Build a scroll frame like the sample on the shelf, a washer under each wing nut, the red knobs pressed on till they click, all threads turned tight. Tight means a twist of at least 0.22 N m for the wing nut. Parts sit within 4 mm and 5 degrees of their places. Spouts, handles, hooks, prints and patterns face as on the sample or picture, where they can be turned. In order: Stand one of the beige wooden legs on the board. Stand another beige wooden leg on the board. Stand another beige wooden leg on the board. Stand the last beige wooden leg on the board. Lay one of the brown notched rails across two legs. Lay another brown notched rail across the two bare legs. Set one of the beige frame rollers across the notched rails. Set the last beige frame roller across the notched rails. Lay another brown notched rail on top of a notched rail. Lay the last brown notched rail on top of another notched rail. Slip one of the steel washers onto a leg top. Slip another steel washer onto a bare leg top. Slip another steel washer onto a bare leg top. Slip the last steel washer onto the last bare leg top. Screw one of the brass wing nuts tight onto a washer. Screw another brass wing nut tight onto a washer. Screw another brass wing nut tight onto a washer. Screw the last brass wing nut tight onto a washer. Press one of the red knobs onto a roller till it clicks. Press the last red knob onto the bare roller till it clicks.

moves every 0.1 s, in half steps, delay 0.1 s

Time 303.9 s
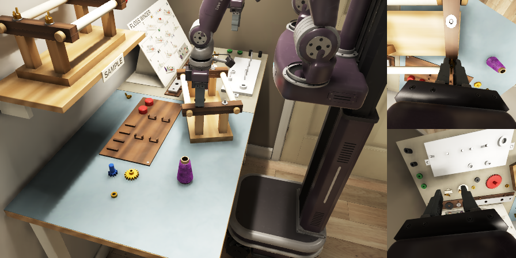C539 R546623590500600500473500404045e580515556 L504636456501600501483501402015e538518449

L502498498500616502500
L502498500500614500500
L502498500500616500500
L502498500500616500500
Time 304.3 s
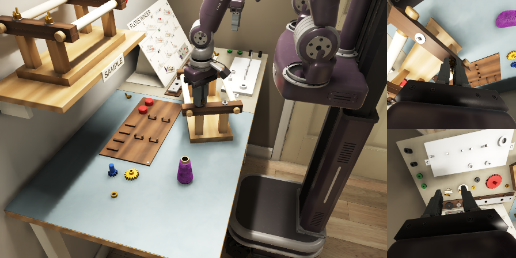C539 R546623590500600500473500404045e580516556 L504636456501600501416501446014e538518449

L502498500500616500500
L502498500500614500500
L504498497502616500500
L504498497502616500500
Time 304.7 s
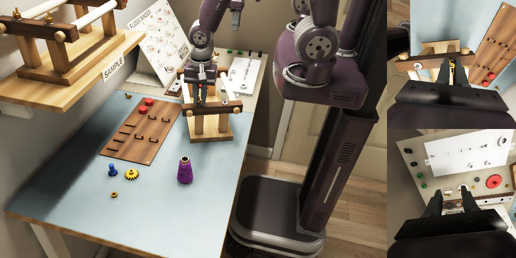C539 R546623590500600500473500404045e580515556 L504636456501600500404501526014e538518449

L504498499500614500500
L504498499500616500500
L502498500500612500500
L502498498500548500500
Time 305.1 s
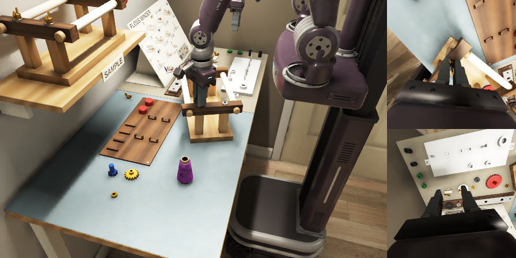C539 R546623590500600500473500404045e580515556 L504636456501600501455500589014e538518449

L502498498500460500531
L502498500500402500500
L502498500500388500500
L502500500500386498500
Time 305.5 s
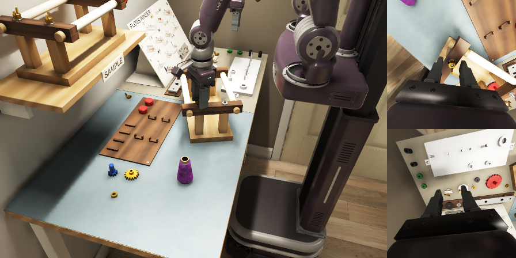C539 R546623590500600500473500404045e580515556 L504636456500600501446500584045e538517449

L502498498500386498500
L502498498500386500500
L502498498500384500500
L502498500500384500500
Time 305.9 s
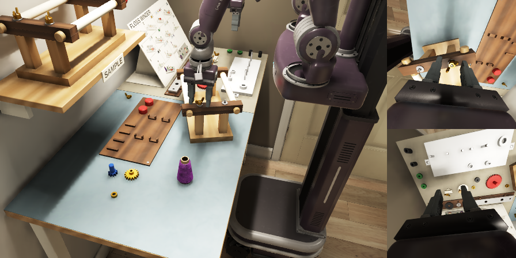C539 R546623590500600500473500404045e580515556 L504636456501600501402501518045e538517449

L500498500500386500500
L500498500500386500500
L502500500500386500500
L502500500500386500500
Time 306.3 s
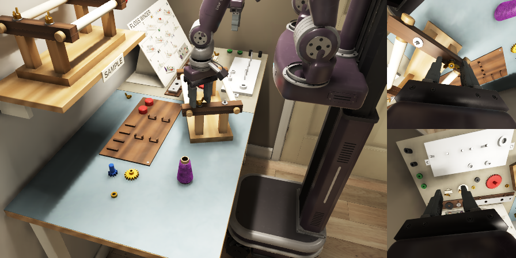C539 R546623590500600500473500404045e580515556 L504636456500600501421501439045e537517449

L502498498500386498500
L502498498502384498500
L502498500500388500463
L502498500500452500500
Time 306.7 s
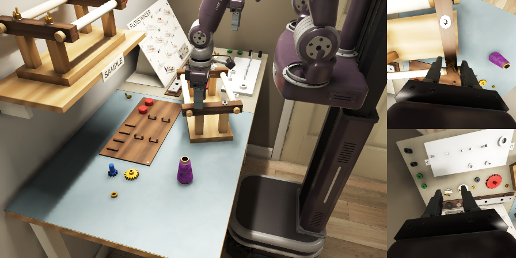C539 R546623590500600500473500404045e580515556 L504636456501600501492501400045e537517449

L502498500500540502500
L502500498500598502500
L502500498500614500500
L502500498500616500500
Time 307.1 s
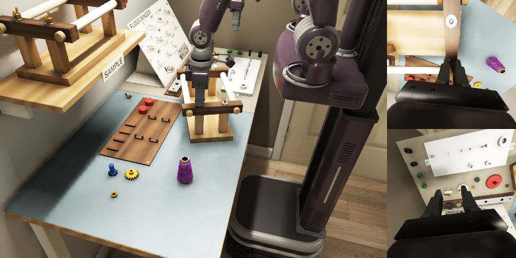C539 R546623590500600500473500404045e580515556 L504636456500600501483501401014e537517449

L502498500500614500500
L504498499500614500500
L504498499500616500500
L504498497500616500500
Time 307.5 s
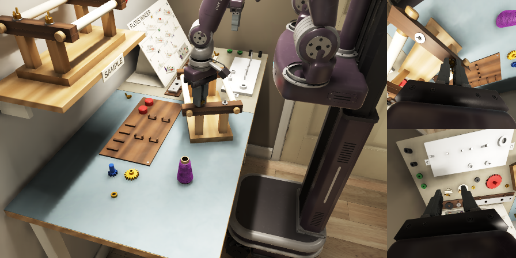C539 R546623590500600500473500404045e580516556 L504636456501600501416501446014e537517449

L502498498500616500500
L502498498500616500500
Re500498500 L502498500500616500500e506504499
L502498500500614500500
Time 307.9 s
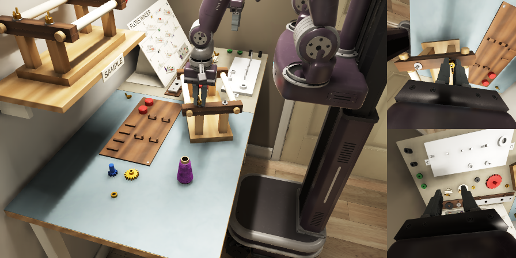C539 R546623590500600500473500404045e580515556 L504636456501600501404500527014e537517449

L502498500500614500500
L504498497500614500500
L504498497500612500500
L504498499500548500500
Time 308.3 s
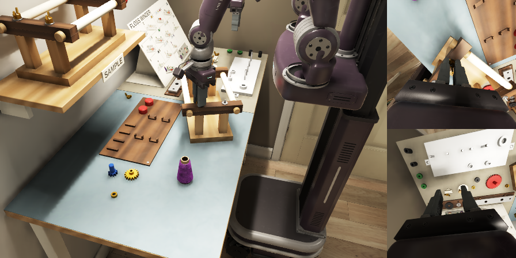C539 R546623590500600500473500404045e580515556 L504636456501600501456500590014e538518449

L504498499500458500531
L502498498500402500500
L502498498502386500500
L500500500502386498500
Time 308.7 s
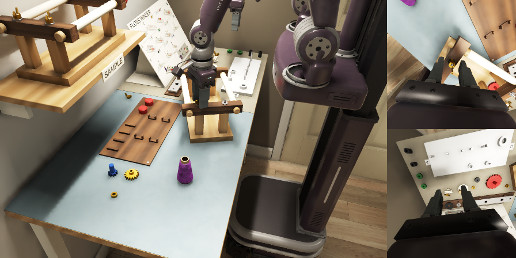C539 R546623590500600500473500404045e580515556 L504636456500600500446500584045e538518449

L500500500500386498500
L502498500500386498500
L502498500500384500500
L502498498500384500500
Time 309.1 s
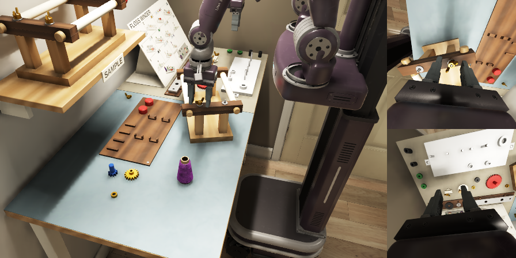C539 R546623590500600500473500404045e580515556 L504636456501600501402501518045e538518449

L502498498500386500500
L502498500500388500500
L502498500500386498500
L502498500500384498500
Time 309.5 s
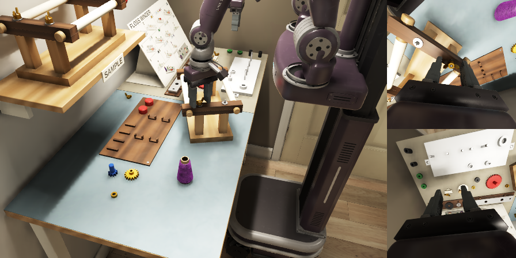C539 R546623590500600500473500404045e580515556 L504636456500600501427501431045e538518449

L502498498500386500500
L502500498500386500500
L502500500500386500500
L502498500500418500500
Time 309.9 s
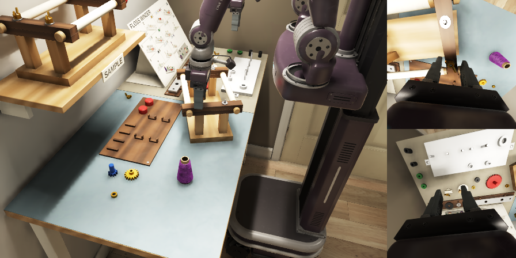C539 R546623590500600500473500404045e580515556 L504636456501600501492501400045e538517449

L502498500500462500500
hold
hold
L502498498500502500463
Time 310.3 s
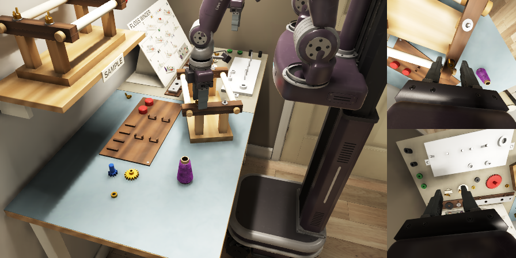C539 R546623590500600500473500404045e580515556 L504636456501600500529500404045e538517449

hold
L502500500
hold
hold
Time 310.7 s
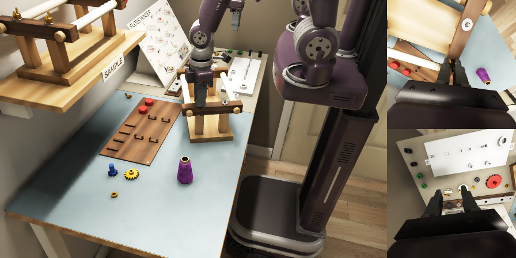C539 R546623590500600500473500404045e580515556 L504636456501600500528500404014e538517449

L502500498502532500500
L502500498502578500500
L502500500500606500500
L502500500500614500500
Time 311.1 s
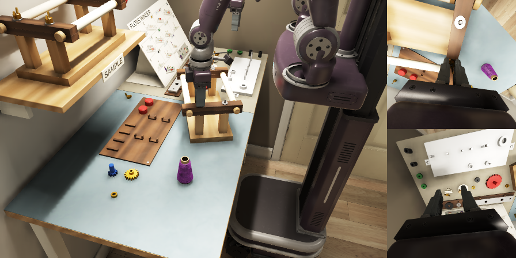C539 R546623590500600500473500404045e580515556 L504636456501600501503501400014e537517449

L502500500500614500500
L502500500500614500500
L502500500500614500500
L502500498502616500500
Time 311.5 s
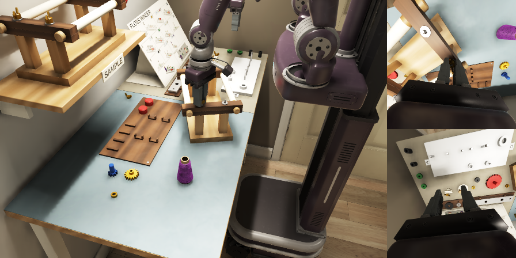C539 R546623590500600500473500404045e580515556 L504636456501600500422501438014e537518449

L502500498502616500500
L502500498500616500500
L502500500500616502500
L504500499500614502500
